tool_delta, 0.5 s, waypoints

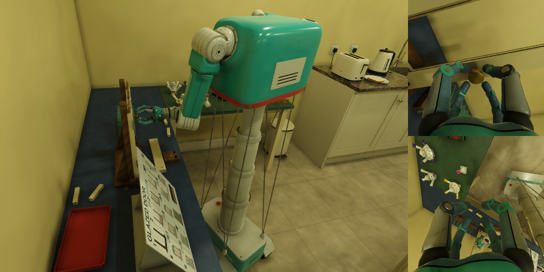R 255 364 1520, -29 95 14, -3 13 -99, 30, tips 0 -22 123, 22 0 123, 0 22 123, -21 0 123. L -294 612 1090, -96 0 -27, 15 -84 -53, 37, tips 0 25 123, 25 0 123, 0 -25 123, -25 0 123. Base. Camera 1585, 4 55 84, 100 -7 0

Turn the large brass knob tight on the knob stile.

R500500500500500500501t500500500i499500500m500500500r500500500 L500500500500500380499t500500500i501500500m500499499r500500500 B500500500
